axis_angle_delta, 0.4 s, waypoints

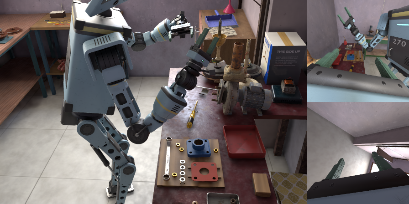R 459 -346 1294, 60 25 76, 66 38 -65, 84. L 473 76 1131, -35 -94 -7, -92 35 -18, 110. Base. Camera -49 -1456 1773, 18 82 -55, 97 -25 -6

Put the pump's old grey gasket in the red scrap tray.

right position: 7.9 9.3 -2.3; rotation: 0.65 0.59 0.47 25.4
left position: 0.0 0.0 0.0
base: 0.0 0.0 0.0
